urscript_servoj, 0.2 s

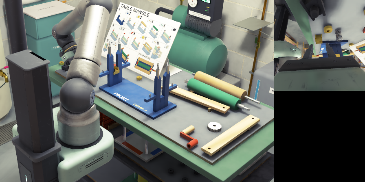R joints -31 53 43 93 -46 96 -3, 332 334 65, 7 -69 -72, 100 9 0, 44. Torso joints 526. Base. Camera -645 -963 904, 62 61 -50, 71 -70 2
servoj([-0.5476, 0.9181, 0.7527, 1.6312, -0.8101, 1.6771, -0.0565])
rq_move(154)
set_torso([0.526])
set_base([0.000, 0.000, 0.0000])

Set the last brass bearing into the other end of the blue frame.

servoj([-0.5451, 0.9312, 0.7420, 1.6413, -0.8145, 1.6565, -0.0443])
